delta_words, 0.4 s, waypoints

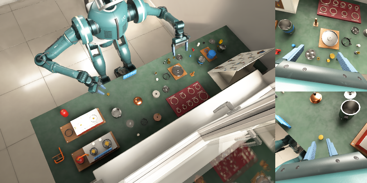R -136 1224 522, 55 83 -7, -13 0 -99, 35. L 456 1174 869, 25 82 -51, -89 0 -45, 110. Base. Camera 1299, 9 92 39, 100 -9 0

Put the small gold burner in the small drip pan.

R right 34 down 53 near 2 ccw 1 L right 0 B500500500
